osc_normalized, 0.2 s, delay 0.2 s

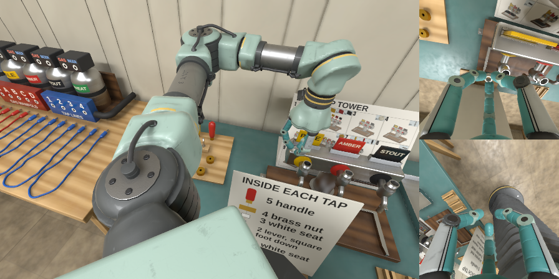R 396 -259 370, 0 0 -100, -99 14 0, 24, tips 0 -20 147, 17 10 147, -17 10 146. L 436 336 259, 0 0 -100, 100 4 0, 11, tips 0 12 146, 12 -7 146, -12 -6 147. Base. Head 67 44. Camera 58 76 668, 28 66 -70, 92 -40 0

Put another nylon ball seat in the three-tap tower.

[-0.001, -0.002, 0.000, 0.000, 0.000, 0.000, 0.67, 0.000, 0.000, 0.000, 0.000, 0.000, 0.000, 0.000, 0.000, 0.000, 0.008, -0.011, -0.070, 0.000, 0.000, 0.000, 1.00, 0.000, 0.000, 0.000, 0.000, 0.000, 0.000, 0.000, 0.000, 0.000, 0.000, 0.000, 0.000, 0.000, 0.000]
